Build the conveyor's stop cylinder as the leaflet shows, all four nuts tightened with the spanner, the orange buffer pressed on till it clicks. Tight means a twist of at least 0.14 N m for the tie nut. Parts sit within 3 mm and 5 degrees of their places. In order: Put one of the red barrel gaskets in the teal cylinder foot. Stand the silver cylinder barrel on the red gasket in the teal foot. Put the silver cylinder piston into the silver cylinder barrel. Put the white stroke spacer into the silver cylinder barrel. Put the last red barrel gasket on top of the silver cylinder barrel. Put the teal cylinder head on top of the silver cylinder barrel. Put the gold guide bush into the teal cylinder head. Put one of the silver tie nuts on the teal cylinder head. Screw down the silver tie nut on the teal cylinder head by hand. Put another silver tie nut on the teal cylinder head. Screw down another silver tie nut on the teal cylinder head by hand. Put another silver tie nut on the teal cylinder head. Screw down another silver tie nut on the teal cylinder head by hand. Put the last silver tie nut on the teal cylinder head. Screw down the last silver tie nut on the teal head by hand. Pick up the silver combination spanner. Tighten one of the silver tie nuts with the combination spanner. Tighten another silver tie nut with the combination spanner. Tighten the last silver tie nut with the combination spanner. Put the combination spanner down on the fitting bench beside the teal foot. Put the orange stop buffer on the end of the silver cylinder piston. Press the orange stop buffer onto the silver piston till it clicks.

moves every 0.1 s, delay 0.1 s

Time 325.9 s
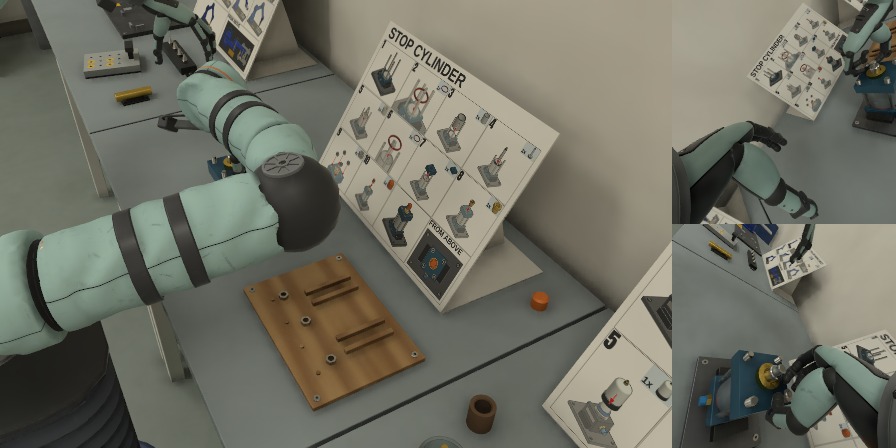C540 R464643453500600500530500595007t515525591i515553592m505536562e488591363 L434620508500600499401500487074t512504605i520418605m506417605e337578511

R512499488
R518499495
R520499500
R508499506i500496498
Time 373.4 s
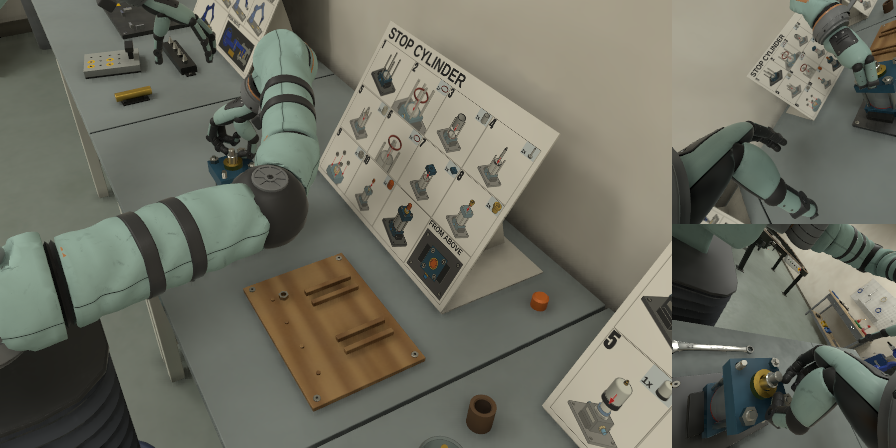C540 R459643462500600500409500542007t515525591i515553592m505536563e479607382 L434620508500600500401500487074t512504605i520418605m506417605e337578511

R511498495
R512499501
R511499509
R505499514
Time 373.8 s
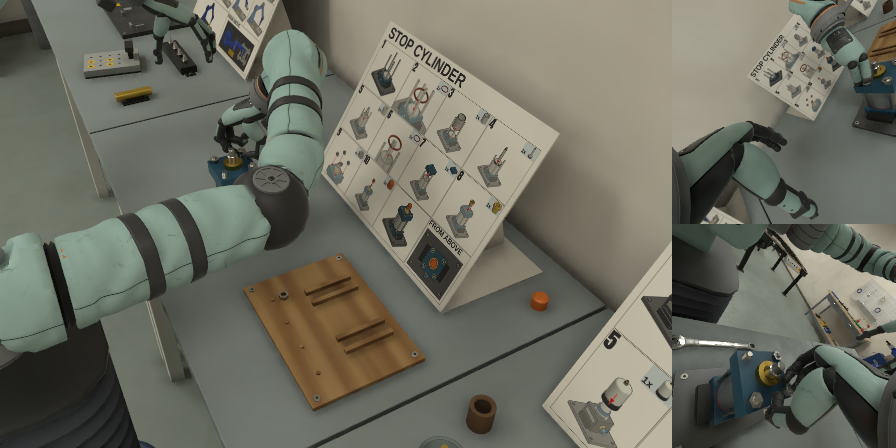C540 R463642462500600500409500541009t515525591i515557593m505536563e478606384 L434620508500600500401500487074t512504605i520418605m506417605e337578511

R499500514i500495498
R491499506i500496498
R486497496i500499500
R488497486
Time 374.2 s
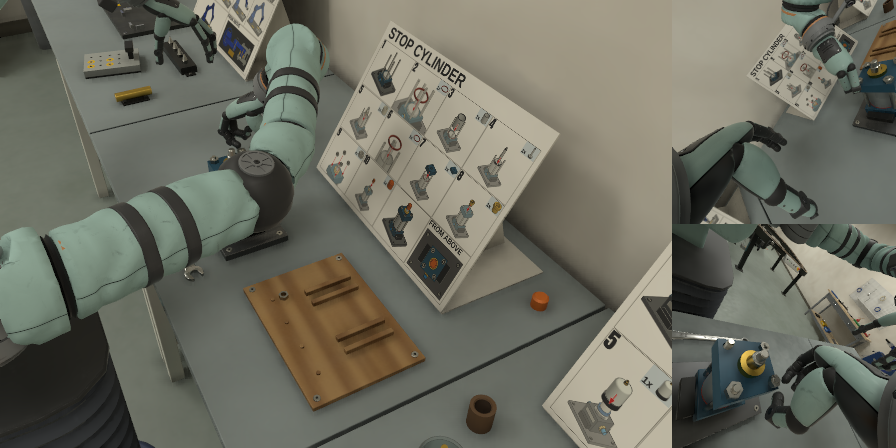C540 R461643466500600500409500542008t513524591i515553591m505536563e476606387 L434621508500600500401500487074t512504605i520418605m506417605e337578511

R493498481500500500500i500501500
R500499484
R508498491t502503499
R512499502t500501499
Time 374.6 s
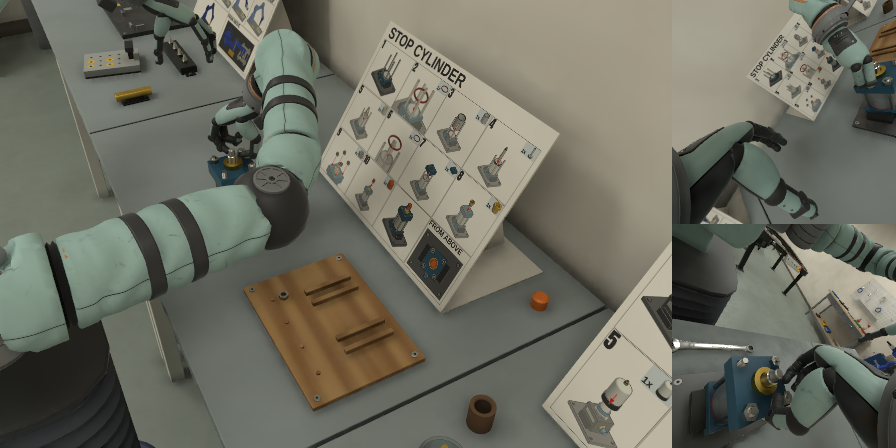C540 R461642461500600500409500542007t515525591i515554591m505536563e480607382 L434620508500600500401500487074t512504605i520418605m506417605e337578511

R512499511
R505499514
R498499513i500495499
R491499505
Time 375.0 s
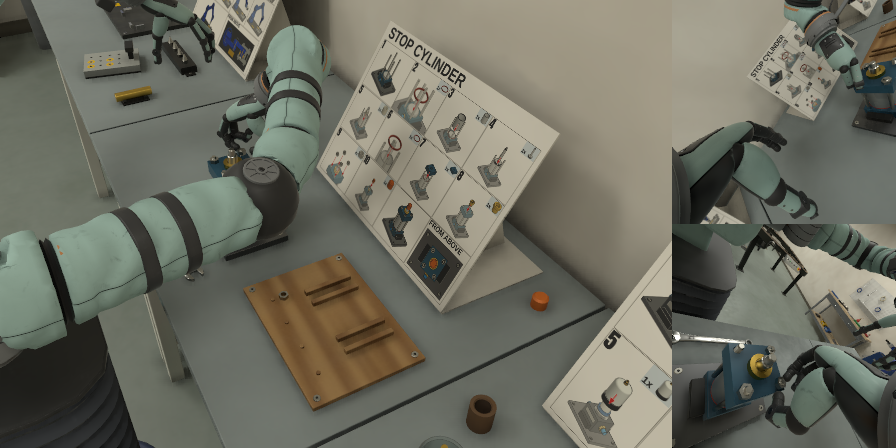C540 R463643466500600499409500542007t515526590i515554592m505536563e475606388 L434621508500600500401500487074t512504605i520418605m506417605e337578511

R486498495i500499500
R489497486
R493498482t502501500
R500499485
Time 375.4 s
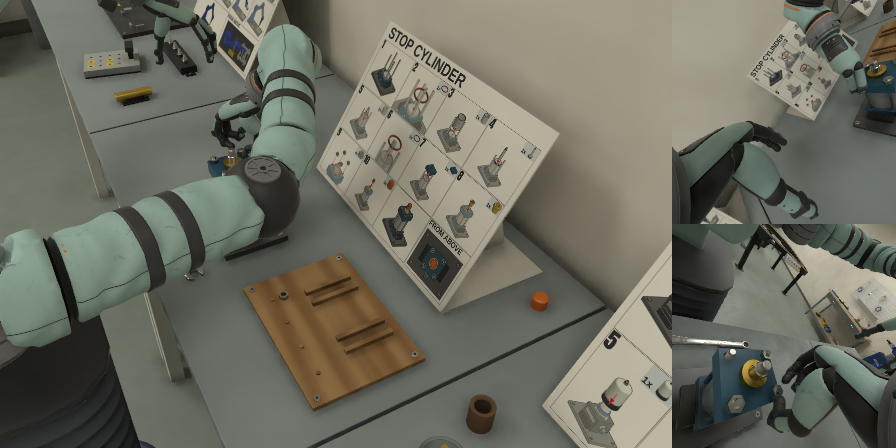C540 R460643463500600500409500542008t513524591i515553592m505536563e479607383 L434620508500600500401500487074t512504605i520418605m506417605e337578511

R509498492t502502500
R512499502
R511499510
R505499514
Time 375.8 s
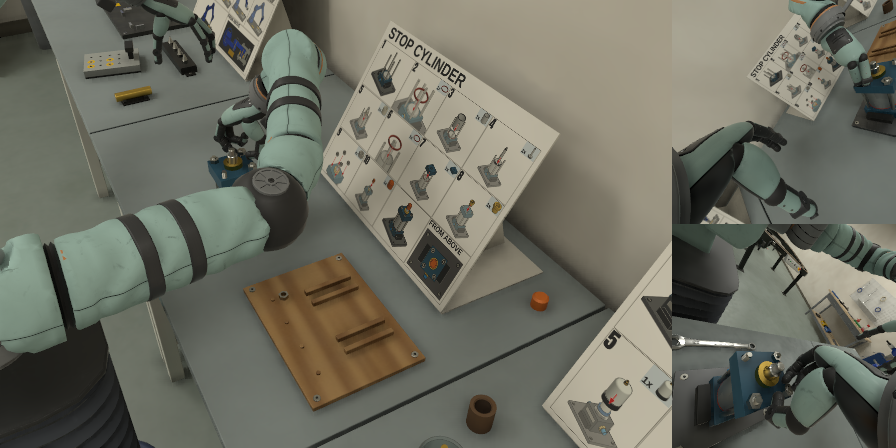C540 R463642463500600500409500541008t515526591i515557593m505536563e478607384 L433620508501600500401500487074t512504605i520418605m506417605e337578511

R499500514t500499500
R491499505i500497499e495496506
R486497495i500499500
R489497486
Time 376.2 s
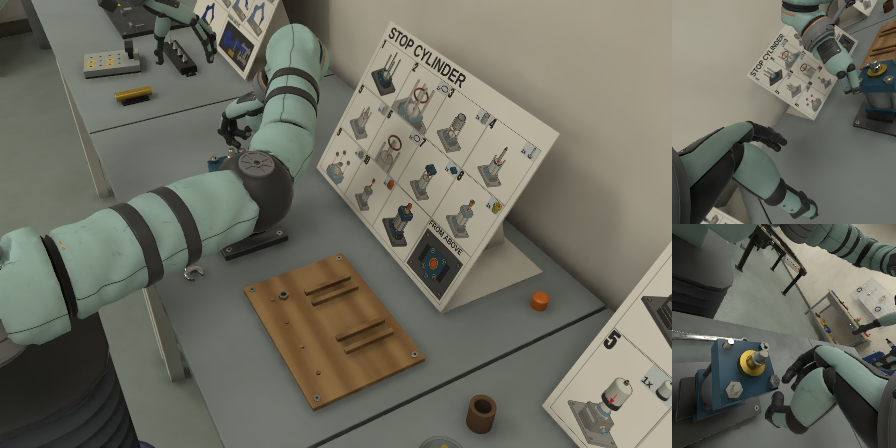C540 R461643466500600500409500542008t513524591i515553592m505536563e476606387 L434620508500600500401500487074t512504605i520418605m506417605e337578511

R493498482
R500499485t503503499
R509499491
R512499501t500501500
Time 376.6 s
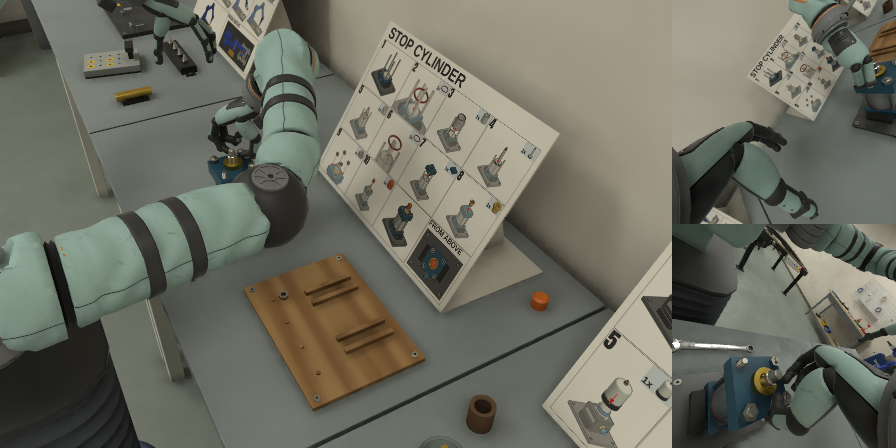C540 R461642461500600500409500542007t515525591i515553592m505536563e480607382 L434620508500600500401500487074t512504605i520418605m506417605e337578511

R511499510
R505499514i500499500
R499500514i500496498
R492499506
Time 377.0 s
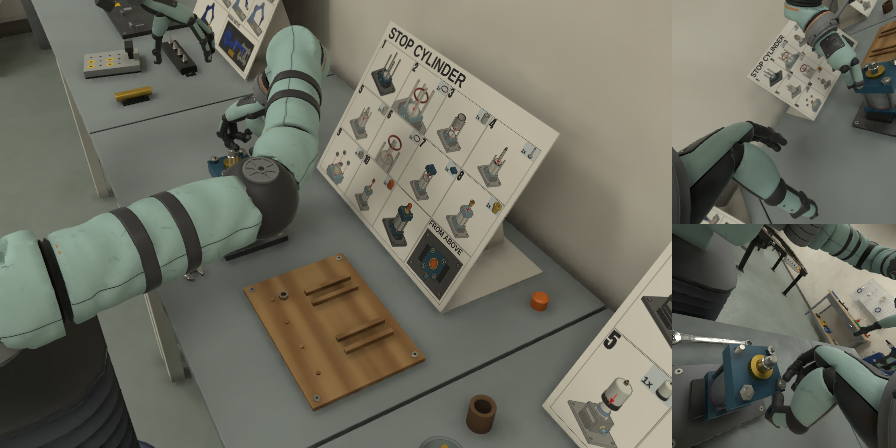C540 R463643466500600500409500542007t515525591i515554592m505536563e475606388 L434620508500600500401500487074t512504605i520418605m506417605e337578511

R487497495
R488497486
R493498482t501501499
R501499485t503503498
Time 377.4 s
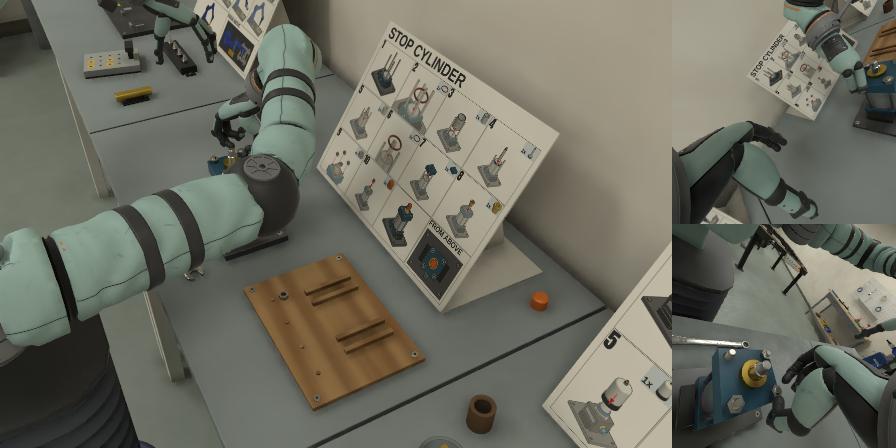C540 R460642464500600500409500542010t513522592i515553591m505536563e479607383 L434620508500600500401500487074t512504605i520418605m506417605e337578511

R509499491t502503499
R512499501t501501500
R511499510
R505499514
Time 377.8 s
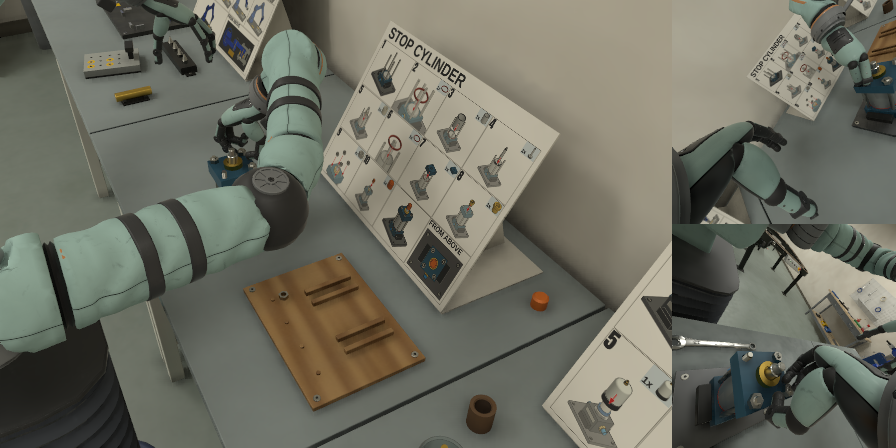C540 R463642463500600500409500541008t515526590i515557593m505536563e478607384 L433620508501600500401500487074t512504605i520418605m506417605e337578511

R499500515
R492499506
R487497496
R488497486
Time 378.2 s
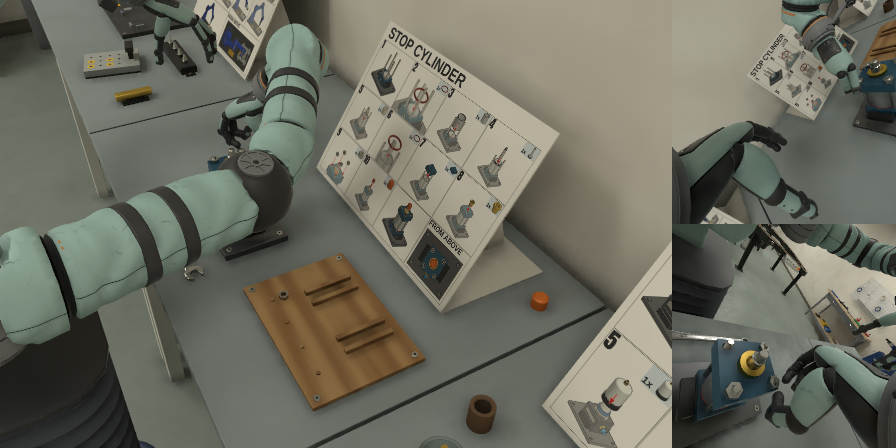C540 R461643466500600500409500542008t514525591i515553591m505536563e476606387 L434621508500600499401500487074t512504605i520418605m506417605e337578511

R493498481e512501485
R500498484
R508499492
R512499502
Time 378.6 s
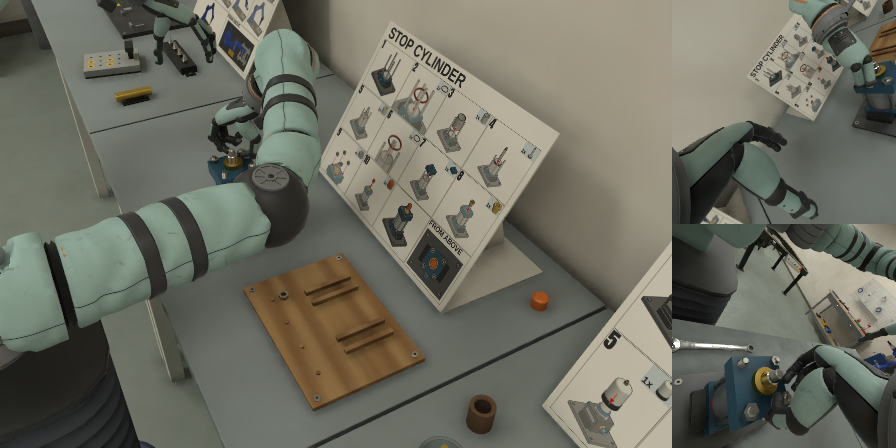C540 R461642461500600500409500542007t515525591i515553591m505536563e480606382 L434620508501600500401500487074t512504605i520418605m506417605e337578511

R511499510
R506498514i500499500
R499500514i500496499
R491500505
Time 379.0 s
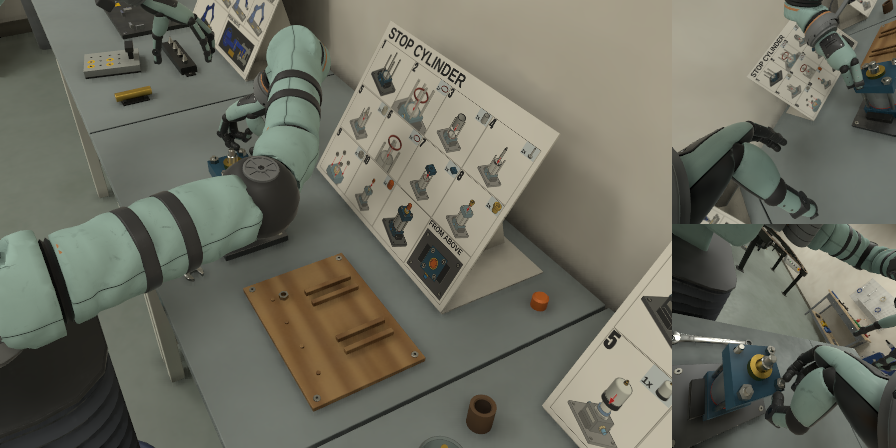C540 R464642466500600500409500542007t515525591i515554592m505536563e475606388 L434620508500600500401500487074t512504605i520418605m506417605e337578511

R486498495
R488497486
R492498482t501501500
R495498487t503503499
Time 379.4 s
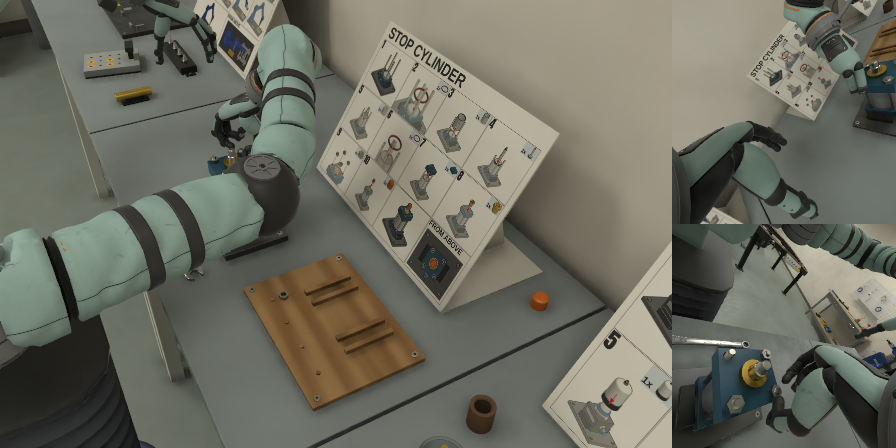C540 R459642463500600500409500542009t514523591i515553592m505536563e479607383 L434620508500600500401500487074t512504605i520418605m506417605e337578511

Rt501503499
R499499499t500501499
hold
Rt500497500i500504500
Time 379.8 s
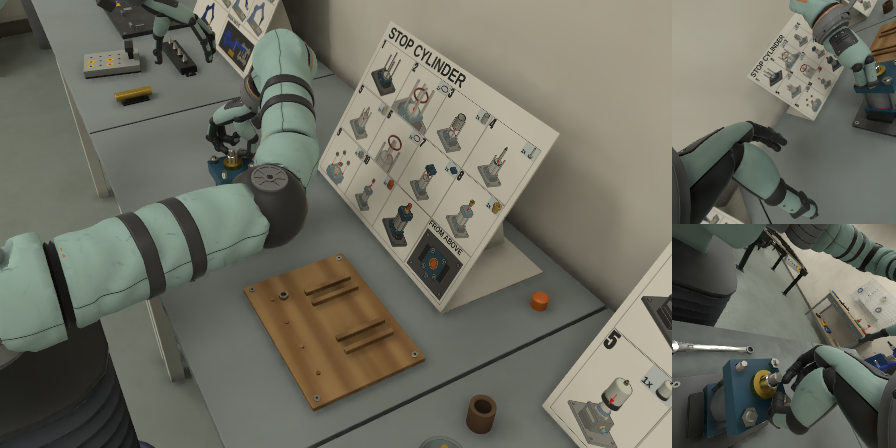C540 R459643462500600500409500542006t515526590i515553592m505536563e479607382 L434620508500600500401500487074t512504605i520418605m506417605e337578511

R500497499t500496500
R500495500
R500490500
R500484498500501500500
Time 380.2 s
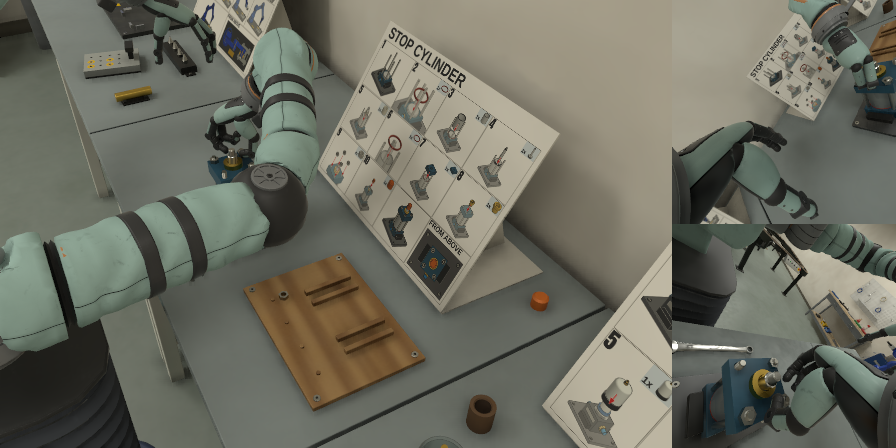C540 R459641462500600500409500542012t514522590i515557592m505536563e479606383 L434620508500600500401500487074t512504605i520418605m506417605e337578511

R501474493500502500500
R504467487500504500500
R510478473500505500500
R516495460500506500500e521499459
